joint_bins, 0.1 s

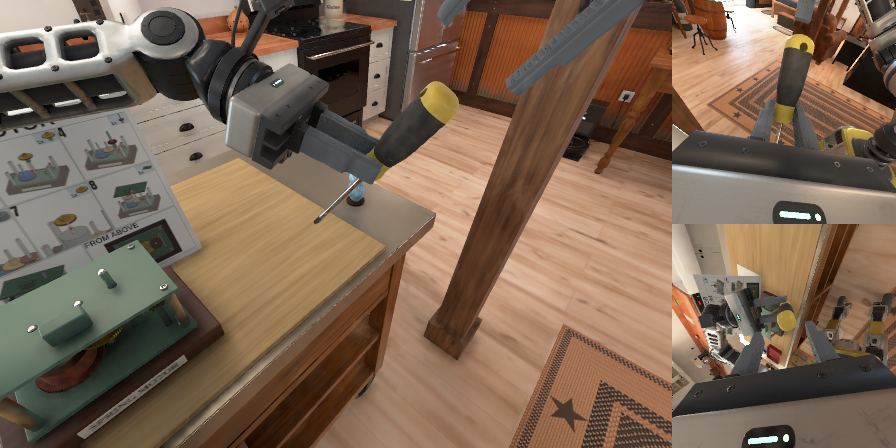R joints 127 32 -90 93 -43 74 -113, 383 1 411, 0 58 -82, 0 -82 -58, 58. L joints 103 65 -94 117 153 -46 119, 383 77 307, 0 -93 -36, -100 0 0, 26. Torso joints 485. Base. Head 18 41. Camera 120 26 456, 72 24 -66, 31 -95 0

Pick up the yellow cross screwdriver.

128 128 128 128 128 128 128 135 128 128 128 128 128 128 128 1 128 128 128 128 128 128
